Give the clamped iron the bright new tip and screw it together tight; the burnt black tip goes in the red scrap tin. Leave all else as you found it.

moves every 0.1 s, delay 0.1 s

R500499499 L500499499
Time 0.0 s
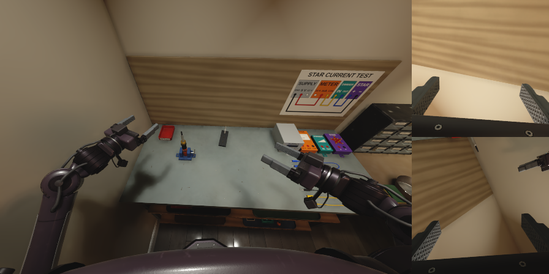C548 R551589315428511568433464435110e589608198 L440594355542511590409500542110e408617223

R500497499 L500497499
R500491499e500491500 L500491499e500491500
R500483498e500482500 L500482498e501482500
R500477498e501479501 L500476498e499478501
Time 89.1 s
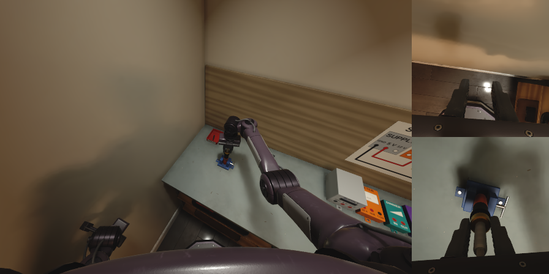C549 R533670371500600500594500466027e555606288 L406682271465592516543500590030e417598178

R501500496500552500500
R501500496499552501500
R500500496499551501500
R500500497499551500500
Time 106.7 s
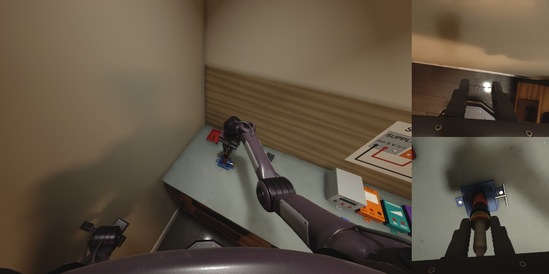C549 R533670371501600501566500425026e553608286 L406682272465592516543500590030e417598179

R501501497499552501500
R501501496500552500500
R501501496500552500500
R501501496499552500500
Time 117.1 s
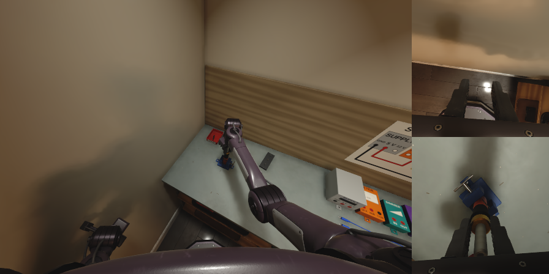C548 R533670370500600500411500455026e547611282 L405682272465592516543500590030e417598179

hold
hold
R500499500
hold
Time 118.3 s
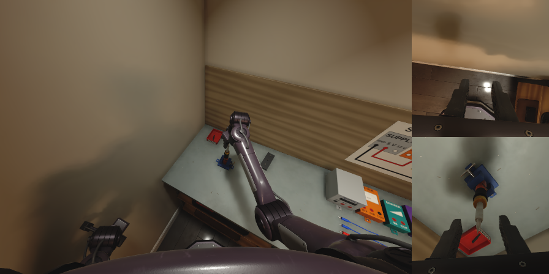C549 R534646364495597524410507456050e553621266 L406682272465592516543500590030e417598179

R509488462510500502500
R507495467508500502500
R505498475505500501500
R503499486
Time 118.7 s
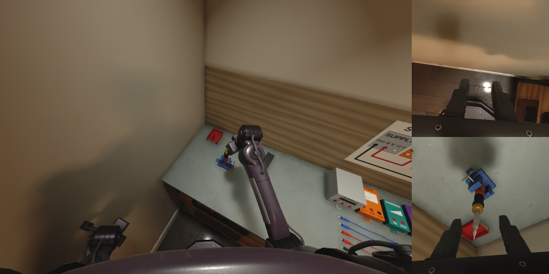C548 R537642350493593536410510457050e557626249 L406682272465592516543500590030e417598180

hold
R501500499500500500500
hold
hold
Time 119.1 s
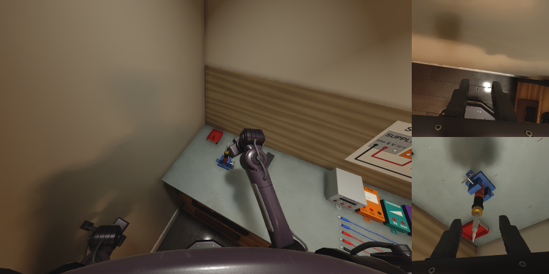C548 R537642349493593536410510457050e558626248 L406682272465592516543500590030e417598180

hold
hold
hold
hold
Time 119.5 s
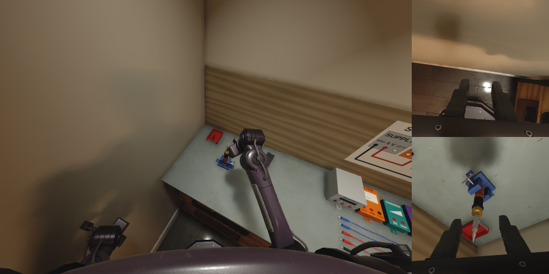C548 R537642349493593536410510457050e558626248 L406682272465592516543500590030e417598180

hold
hold
hold
hold
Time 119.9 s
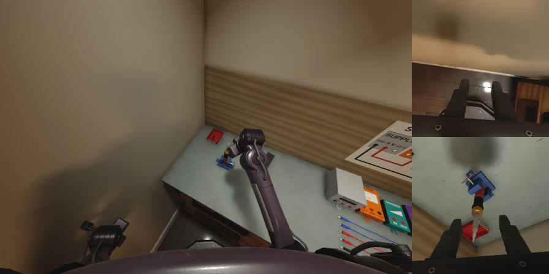C548 R537642349493593536410510457050e558626248 L406682272465592516543500590030e417598180

hold
hold
hold
hold
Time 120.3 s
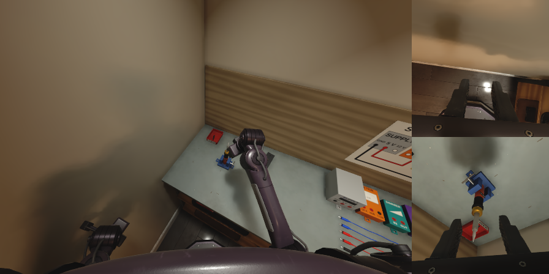C548 R537642349493593536410510457050e558626248 L406682272465592516543500590030e417598180

done
